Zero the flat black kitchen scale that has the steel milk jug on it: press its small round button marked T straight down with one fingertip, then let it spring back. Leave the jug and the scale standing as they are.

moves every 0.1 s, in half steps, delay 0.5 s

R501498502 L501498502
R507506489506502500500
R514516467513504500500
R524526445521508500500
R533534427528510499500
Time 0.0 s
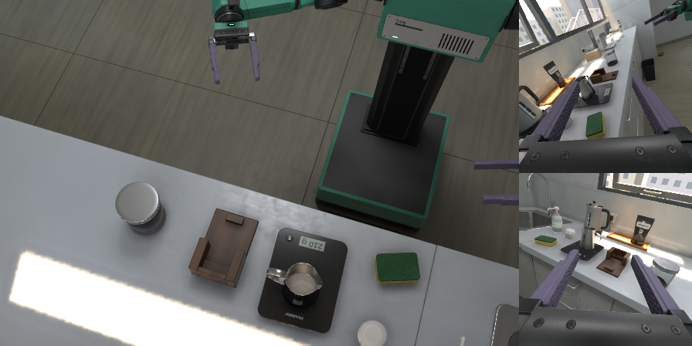C566 R480776432513507401401490487080e537793513 L604771365400507503505529596080e667796432

R536540419533512498500
R538540418534512500460
R536540419534512500460
R536542419534512500460e430486486
R538542418534512500460e418488465
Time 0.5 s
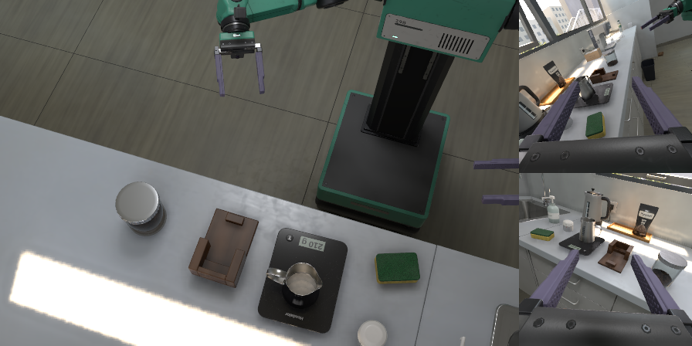C566 R484781421508522403401492490080e538793514 L604771365400507503505529596080e667796432

R539540419534514500460e409486443
R537538421534514500500e410486419
R536538422534512500500e417488397
R534538423534512500500e436490379
R534538423534514500500e462494367
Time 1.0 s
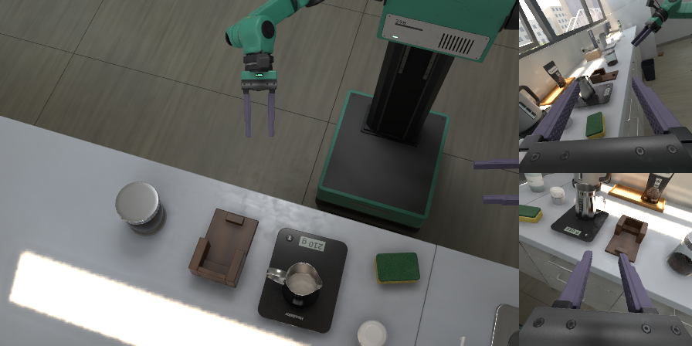C566 R494793399498550414400494499040e523789511 L604771365400507503505529596080e667796432

R534534429533514498500e489498364
R534530435531510500500e508498374
R528524447524508500500
R523518459518506500500
R515510477510504499500e505488454
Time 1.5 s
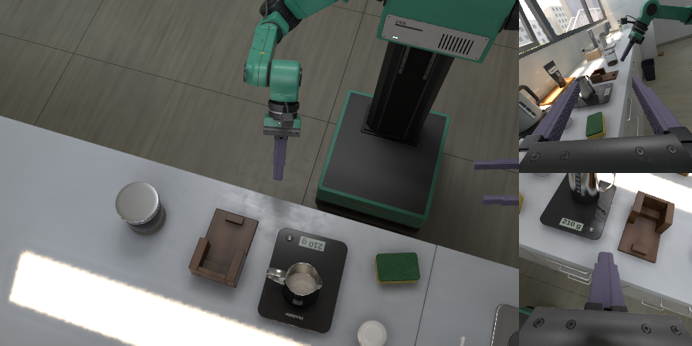C566 R503803377489574434401493509000e505787484 L604771365400507503505529596080e667796432

hold
R501498502500500500500
R500498503
hold
R495506488
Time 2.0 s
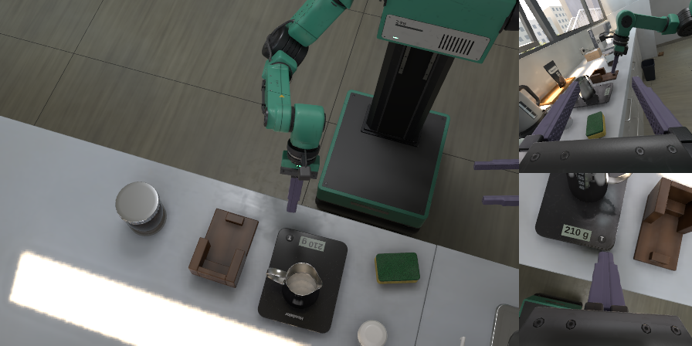C566 R510810364485586451401491515000e507785460 L604771365400507503505529596080e667796432

R488518468
R485532455e502486469
R485540452500500500500e502484469
R487542464e503490476
R493538480e500492487
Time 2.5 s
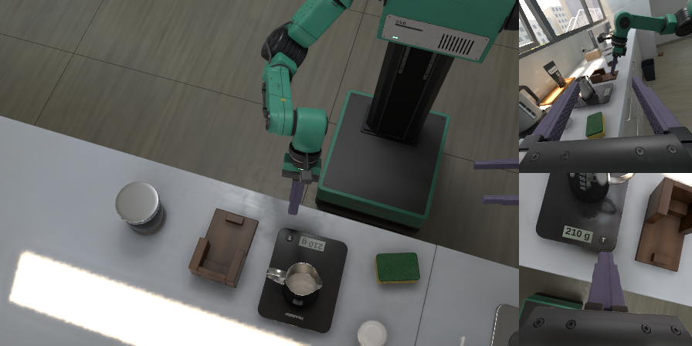C566 R510810363485586451401491515000e507785459 L604771365400507503505529596080e667796432

R496530493e496494498
R497520500
R500514503
R500508503
R501506502
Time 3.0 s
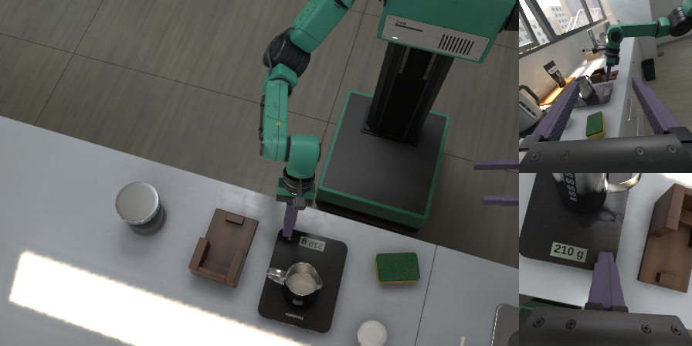C566 R506821353485586452401491515000e508782453 L604771365400507503505529596080e667796432

R501506502
R501508502
R501508502
R501508502
hold
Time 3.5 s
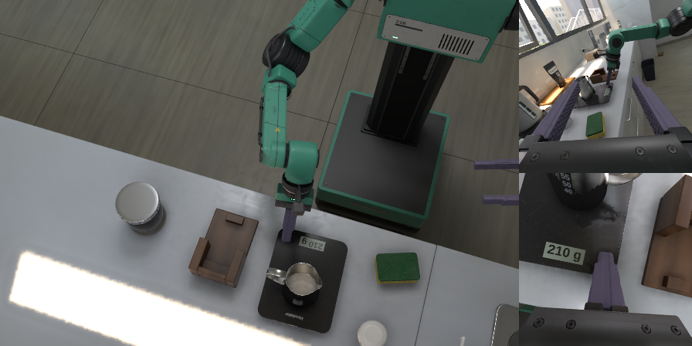C566 R506824353485586451401491515000e508782454 L604771365400507503505529596080e667796432

hold
R501492502
R501474502504500499540
R502452506503500497540
R505432515500500500540
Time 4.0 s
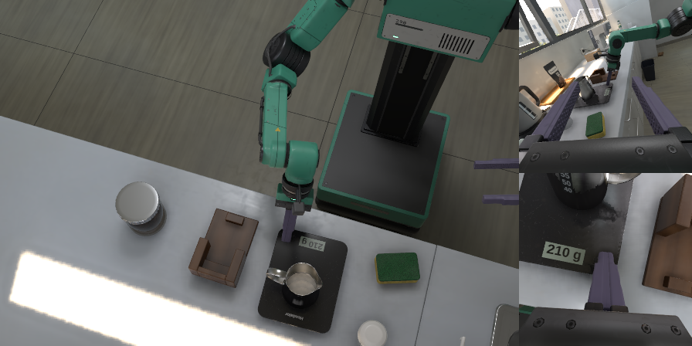C566 R506825353485586451402491515000e508782454 L604771366400507503505529596080e667796432

R508422530500500500540
R512420542500500500540
R513426549
R514436554e483492517
R513450549e489496515
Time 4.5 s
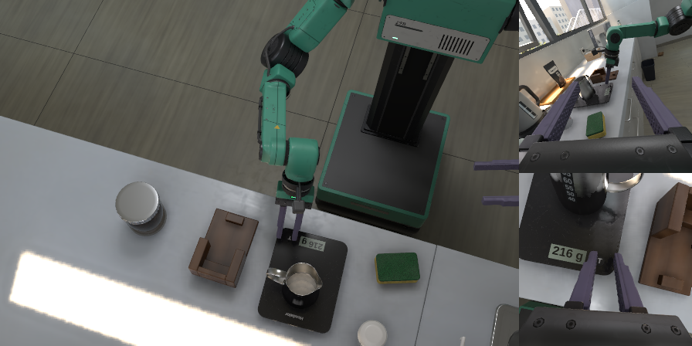C566 R506816353485586452401491515040e506780453 L604771365400507503505529596080e667796432

R513462539
R508474528
R504486517
R502494509
hold
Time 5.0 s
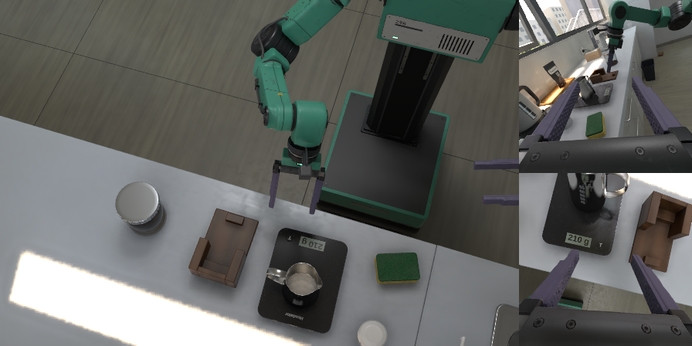C566 R510798365485586451401491515080e501777458 L604771365400507503505529596080e667796432

hold
hold
hold
hold
R501498504
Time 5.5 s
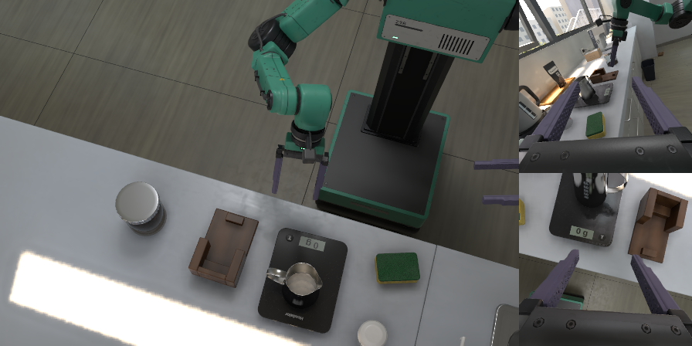C566 R511795369485586452401491515080e500776459 L604771365400507503505529596080e667796432

hold
hold
hold
hold
hold
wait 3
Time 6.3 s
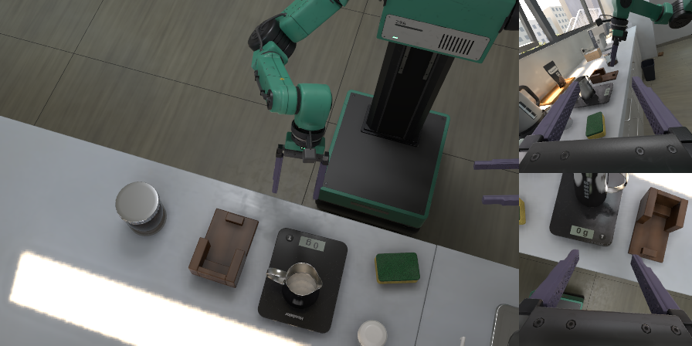C566 R511795369485586452401491515080e500776459 L604771365400507503505529596080e667796432

hold
hold
hold
hold
hold
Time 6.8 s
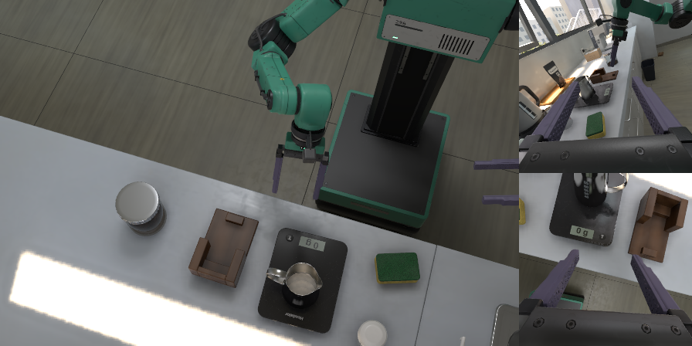C566 R511795369485586452401491515080e500776459 L604771365400507503505529596080e667796432

done
